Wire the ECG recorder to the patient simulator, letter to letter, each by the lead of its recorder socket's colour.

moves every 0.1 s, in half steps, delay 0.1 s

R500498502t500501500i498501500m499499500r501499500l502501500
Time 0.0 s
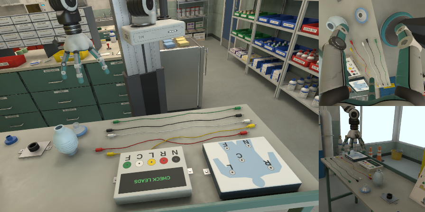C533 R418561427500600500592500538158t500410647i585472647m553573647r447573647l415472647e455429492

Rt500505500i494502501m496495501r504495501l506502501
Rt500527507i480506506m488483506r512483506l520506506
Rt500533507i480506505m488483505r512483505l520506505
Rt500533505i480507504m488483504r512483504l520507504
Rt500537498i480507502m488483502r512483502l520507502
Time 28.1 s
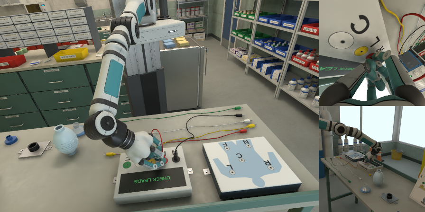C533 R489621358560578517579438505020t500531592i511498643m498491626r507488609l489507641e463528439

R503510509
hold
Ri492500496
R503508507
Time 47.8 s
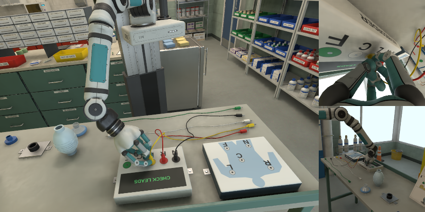C533 R479621359561577482577436491021t500531591i509501640m497490625r507487608l485501643e455499439

Ri508498499l492498499
Ri510495503l495496501
Ri506495505l500496503
Ri499497503l505497502
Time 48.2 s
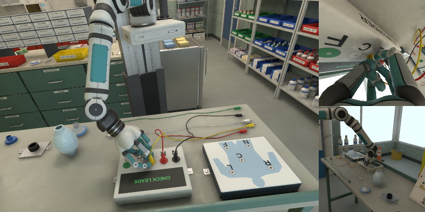C533 R479622359561577482577436491021t500531591i518498640m497490625r507487608l477498642e455499439

Ri497499502l506498501
Ri493499501l503499502
Ri494499501
Ri494498501
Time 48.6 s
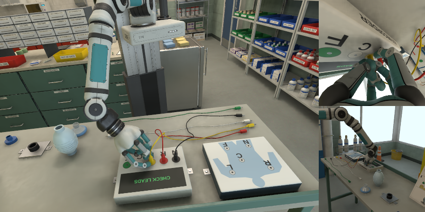C533 R479621359561577482577436491021t500531591i517495644m497490625r507487608l480494645e455499439

Ri499497502
R500496502i506495504
R496482501502498511500i513494505
R493466503503496521500i515494505
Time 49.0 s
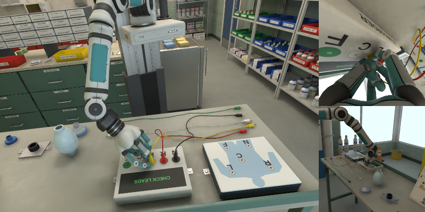C533 R479621359561577482577437491021t500531591i515494646m497490625r507487608l480494646e456497439

R493462505502496523500i513497502
R495476505i500502499
R497492504501500504500i494504497
hold
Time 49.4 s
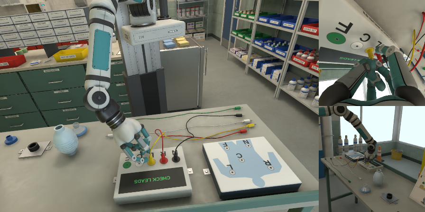C533 R477615359552584485584447491022t500531592i527490649m497490625r508487608l480494646e458490440

Ri495502498
hold
R497484504501498508500
R491468507503496519500i499500500
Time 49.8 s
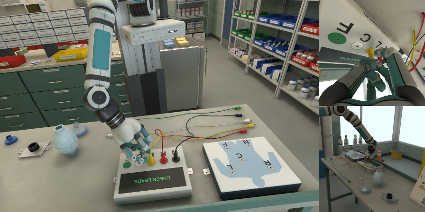C533 R477616359551585485585447491021t500531591i520493646m497490625r507487608l480494646e458490440

R484454513504496527500
R474448524505496533500
R468452535506496536500
R464464545506496537500
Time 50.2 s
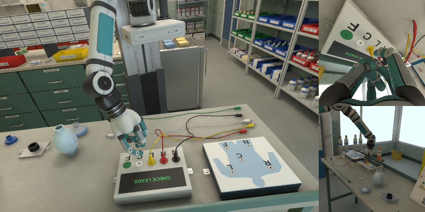C533 R472606363532594489594467493022t500531592i520494646m497490625r508487608l480494646e462475444

R463478553506496537500
R462490556506496537500
R464502559506496537500
R464508559506496537500
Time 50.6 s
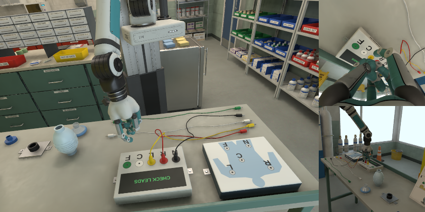C533 R463603374506600493600494495021t500531591i520494646m497490625r507487608l480494646e466465448

R465514561506496537500
R467518561504496537500
R467522561504496537500
R468524559504498539500
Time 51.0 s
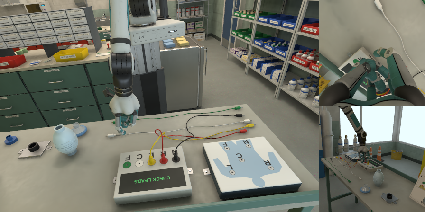C533 R455606386480598496598520498022t500531591i520494646m497490625r508487608l480494646e471463450

R468526559504498539500
R468528557502498537500
R466534555502498537500
R465538553502498539500
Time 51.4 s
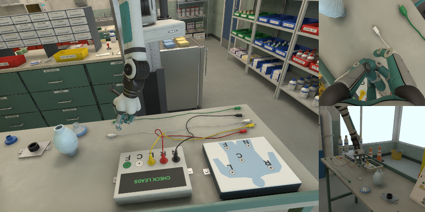C533 R448611397457590497590543500021t500531591i520494646m497490625r507487608l480494646e475465448

R468542543502498539500
R474542532502498537500
R483538519500498535500
R490532509499498530500
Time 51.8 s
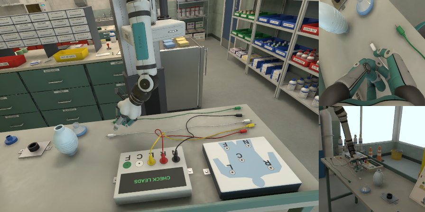C533 R441620407431573498573569502022t500531591i520494646m497490625r508487608l480494646e481481441

R495520505499498518500
R497508504
hold
R498498502500500500500
